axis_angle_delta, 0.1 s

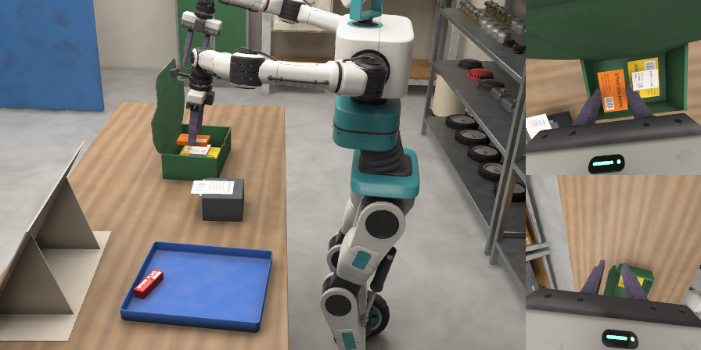R 647 -201 264, 24 11 -97, -97 -5 -24, 40. L 563 88 116, 14 1 -99, 6 -100 0, 56. Base. Camera 58 1769 868, 15 -88 -45, -98 -18 2

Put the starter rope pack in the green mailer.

right position: 0.0 0.0 0.0
left position: -0.1 0.1 0.0; rotation: -0.66 -0.33 0.67 0.1; gripper: 4.8
base: 0.0 0.0 0.0
